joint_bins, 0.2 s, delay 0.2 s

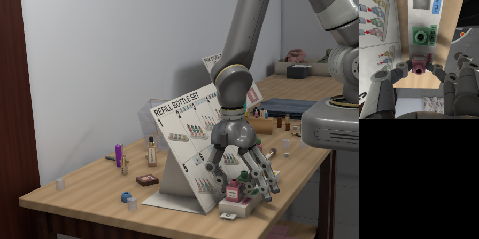R joints -31 22 14 139 -17 24 -132, 302 241 67, -3 0 -100, -100 -1 3, 27, tips 0 -27 175, 30 95 176, 0 23 177, -30 94 177. Torso joints 748. Base. Camera -165 1381 543, 46 -85 -24, -88 -47 -3

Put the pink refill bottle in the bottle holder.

126 132 126 127 127 125 130 20 128 128 128 128 128 128 128 128 128 128 128 128 128 128 128 128
